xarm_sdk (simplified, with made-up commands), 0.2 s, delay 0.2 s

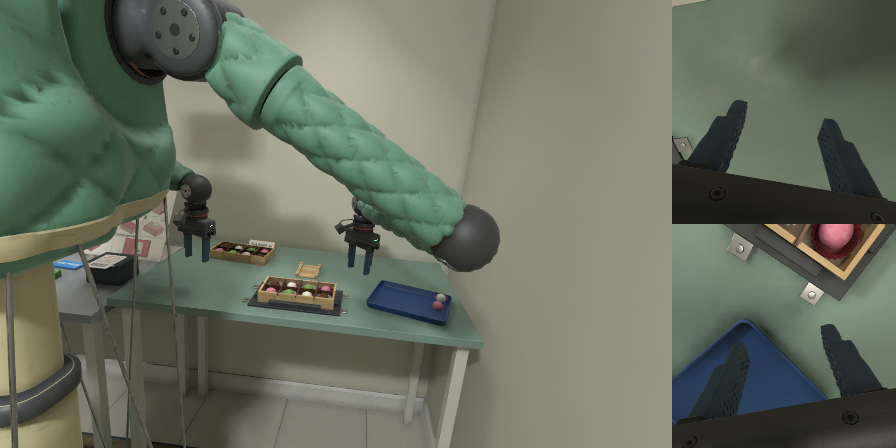R 593 -489 120, -1 1 -100, 62 79 0, 60. L 479 4 122, 0 1 -100, 26 97 1, 60. Base. Camera -492 -586 541, 95 16 -26, 19 -98 9
right.set_servo_cartesian([593.1, -488.9, 119.5, 179.8, -0.6, 141.9])
right.set_gripper_position(461)
left.set_servo_cartesian([478.8, 4.4, 122.3, 179.6, 0.1, 164.8])
left.set_gripper_position(461)
base.move(0.0, 0.0, 0.0)

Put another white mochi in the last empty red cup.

right.set_servo_cartesian([595.0, -506.3, 121.7, 179.9, -0.4, 141.9])
left.set_servo_cartesian([479.0, 4.5, 122.2, 179.7, 0.0, 164.9])
base.move(-0.1, -0.1, 0.0)
